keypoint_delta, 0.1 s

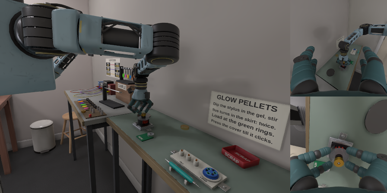R -19 258 715, 0 100 -1, 66 1 75, 30, tips 19 -23 109, 19 23 109, -19 22 108, -19 -22 108. L -223 -65 864, 88 13 -45, -46 4 -89, 112, tips 19 66 131, 19 -66 131, -19 -66 131, -19 66 131. Base. Camera 316, 0 22 97, 100 -2 0

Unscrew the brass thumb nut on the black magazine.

R509501505482500526521499479t500499500i500500500m500501501r500500500 L500500500
